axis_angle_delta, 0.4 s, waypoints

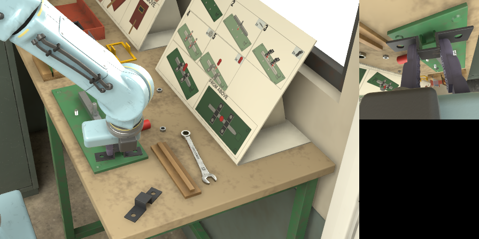R 381 43 980, 8 36 -93, -98 20 -1, 23. Camera 111 -741 1667, 36 72 -60, 90 -43 2

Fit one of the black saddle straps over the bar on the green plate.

position: 0.7 9.0 0.9; rotation: -0.01 -0.01 1.00 8.5; gripper: 0.0
